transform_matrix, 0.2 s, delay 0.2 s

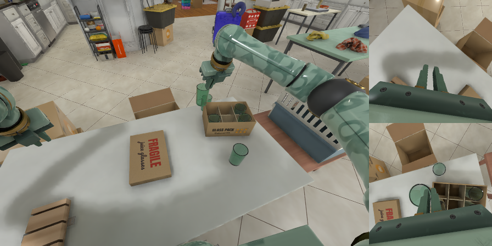R 641 -229 1011, 37 5 -93, 10 -100 -2, 5. L 504 360 983, 33 23 -91, 57 -82 0, 14. Base. Head -12 47. Camera 156 -18 1342, 66 -14 -74, -21 -98 0
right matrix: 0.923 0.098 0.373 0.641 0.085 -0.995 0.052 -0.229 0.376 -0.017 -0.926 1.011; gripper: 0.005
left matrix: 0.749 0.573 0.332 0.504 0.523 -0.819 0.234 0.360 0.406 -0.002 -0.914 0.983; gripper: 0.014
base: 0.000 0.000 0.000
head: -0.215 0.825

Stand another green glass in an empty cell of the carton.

right matrix: 0.924 0.085 0.372 0.635 0.073 -0.996 0.047 -0.274 0.375 -0.016 -0.927 1.007; gripper: 0.000
left matrix: 0.749 0.573 0.332 0.505 0.524 -0.819 0.234 0.361 0.406 -0.002 -0.914 0.982
head: -0.214 0.826
